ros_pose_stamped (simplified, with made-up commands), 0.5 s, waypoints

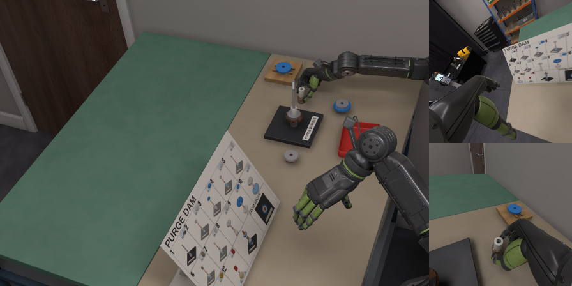R 324 -685 33, 50 9 -86, 17 -99 0, 19, tips 15 24 125, 15 71 125, 7 45 63, -10 42 56, -22 42 51. L 525 74 364, 0 0 -100, -100 0 0, 96, tips 15 12 123, 21 -106 124, 4 -106 125, -13 -107 122, -28 -104 102. Base. Camera 838 887 1459, -8 -71 -70, -97 21 -10
right_pose: {position: {x: 0.3242, y: -0.6853, z: 0.0328}, orientation: {x: -0.962, y: -0.082, z: -0.261, w: 0.025}}
right_gripper: {position: 0.0187}
right_thumb: {thumb_x: 0.0154, thumb_y: 0.0243, thumb_z: 0.1245}
right_index: {index_x: 0.0149, index_y: 0.0712, index_z: 0.1251}
right_middle: {middle_x: 0.0067, middle_y: 0.0447, middle_z: 0.0633}
right_ring: {ring_x: -0.0100, ring_y: 0.0424, ring_z: 0.0561}
right_little: {little_x: -0.0218, little_y: 0.0416, little_z: 0.0513}
left_pose: {position: {x: 0.5250, y: 0.0743, z: 0.3643}, orientation: {x: -0.707, y: 0.707, z: 0.001, w: 0.000}}
left_gripper: {position: 0.0960}
left_thumb: {thumb_x: 0.0150, thumb_y: 0.0120, thumb_z: 0.1231}
left_index: {index_x: 0.0211, index_y: -0.1056, index_z: 0.1242}
left_middle: {middle_x: 0.0039, middle_y: -0.1062, middle_z: 0.1253}
left_ring: {ring_x: -0.0126, ring_y: -0.1069, ring_z: 0.1215}
left_little: {little_x: -0.0282, little_y: -0.1044, little_z: 0.1022}
base: {forward: 0.0000, left: 0.0000, turn_left: 0.000}

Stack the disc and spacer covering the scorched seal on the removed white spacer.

right_pose: {position: {x: 0.3261, y: -0.6531, z: 0.0895}, orientation: {x: -0.946, y: -0.082, z: -0.312, w: 0.027}}
right_gripper: {position: 0.0390}
right_thumb: {thumb_x: 0.0154, thumb_y: 0.0089, thumb_z: 0.1245}
right_index: {index_x: 0.0149, index_y: 0.0844, index_z: 0.1250}
right_middle: {middle_x: 0.0067, middle_y: 0.0433, middle_z: 0.0735}
right_ring: {ring_x: -0.0099, ring_y: 0.0410, ring_z: 0.0640}
right_little: {little_x: -0.0210, little_y: 0.0399, little_z: 0.0571}
left_pose: {position: {x: 0.5251, y: 0.0750, z: 0.3643}, orientation: {x: -0.707, y: 0.707, z: 0.001, w: 0.001}}
base: {forward: 0.0001, left: -0.0002, turn_left: 0.000}
